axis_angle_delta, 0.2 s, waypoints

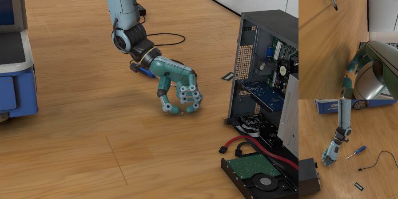R 390 650 7, 73 -7 -68, 10 99 0, 8, tips 20 37 128, 21 74 130, 8 52 88, -12 48 79, -26 46 71. Camera 1283 236 573, -83 29 -47, 32 95 3

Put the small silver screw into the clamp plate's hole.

rotation: 0.08 1.00 0.00 3.2; thumb: 0.0 0.0 0.0; index: 0.0 -0.1 0.0; middle: 0.0 0.0 0.0; ring: 0.0 0.0 0.0; little: 0.0 0.0 0.0
